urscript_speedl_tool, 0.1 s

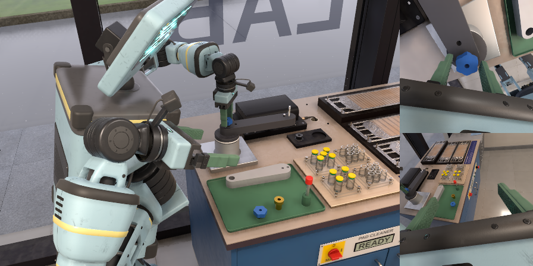R 4 411 615, 77 42 47, 53 -4 -85, 110. L 60 699 1217, 0 100 0, -38 0 -92, 49. Base. Camera 860, -3 52 85, 100 5 0

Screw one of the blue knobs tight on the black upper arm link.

speedl(in_tool([0.000, 0.000, 0.000, 0.00, 0.00, 0.00]), a=5) # right
rq_move(0) # right
speedl(in_tool([-0.004, 0.002, 0.005, 0.01, 0.01, -1.30]), a=5) # left
rq_move(125) # left
set_base([0.000, 0.000, 0.00])
